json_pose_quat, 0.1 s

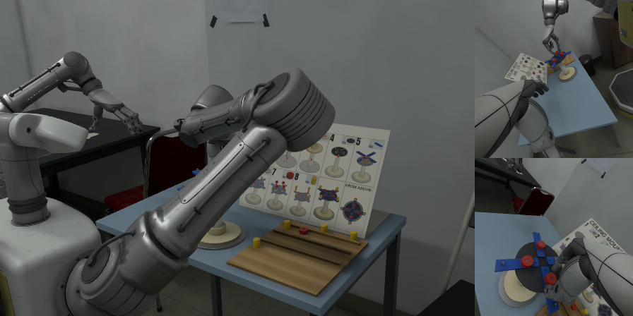R 534 -10 191, 0 -1 -100, 82 58 -1, 17, tips 15 27 134, 16 74 135, 7 47 80, -11 44 71. L 509 448 235, 0 0 -100, -36 93 0, 104, tips 6 35 118, 25 -136 118, 7 -137 118, -12 -138 114. Base. Camera -252 -830 611, 68 66 -31, 68 -73 -5
{"right": {"position": [0.534, -0.010, 0.191], "rotation": [0.002, 0.461, 0.887, -0.006], "gripper": 0.017, "thumb": [0.015, 0.027, 0.134], "index": [0.016, 0.074, 0.135], "middle": [0.007, 0.047, 0.080], "ring": [-0.011, 0.044, 0.071]}, "left": {"position": [0.509, 0.448, 0.235], "rotation": [0.001, 0.182, -0.983, 0.002], "gripper": 0.104, "thumb": [0.006, 0.035, 0.118], "index": [0.025, -0.136, 0.118], "middle": [0.007, -0.137, 0.118], "ring": [-0.012, -0.138, 0.114]}, "base": [0.000, 0.000, 0.000]}

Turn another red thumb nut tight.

{"right": {"position": [0.536, -0.009, 0.191], "rotation": [0.000, 0.237, 0.972, -0.001], "index": [0.016, 0.073, 0.135]}, "left": {"thumb": [0.006, 0.035, 0.117]}}
